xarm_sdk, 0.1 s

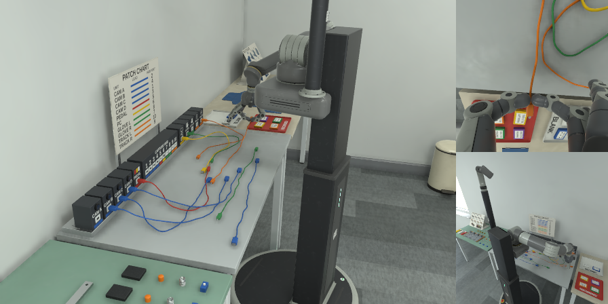R 451 -411 71, 11 -12 -99, 95 31 6, 0, tips 0 -15 157, 30 111 167, 0 9 159, -30 111 167. Base. Camera -506 1521 820, 45 -80 -40, -87 -50 1
arm.set_servo_cartesian([450.7, -411.1, 71.3, 176.4, 8.7, 107.8])
arm.set_gripper_position(2)
arm.move_thumb(0.0, -14.8, 156.6)
arm.move_index(30.3, 110.9, 167.4)
arm.move_middle(0.0, 8.8, 158.5)
arm.move_ring(-30.3, 111.4, 166.9)
base.move(0.0, 0.0, 0.0)

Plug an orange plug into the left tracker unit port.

arm.set_servo_cartesian([449.1, -430.2, 128.3, 176.4, 12.7, 116.8])
arm.set_gripper_position(0)
arm.move_thumb(0.0, -13.0, 156.6)
arm.move_index(30.3, 102.9, 172.4)
arm.move_middle(0.0, 5.7, 157.4)
arm.move_ring(-30.3, 103.5, 171.9)
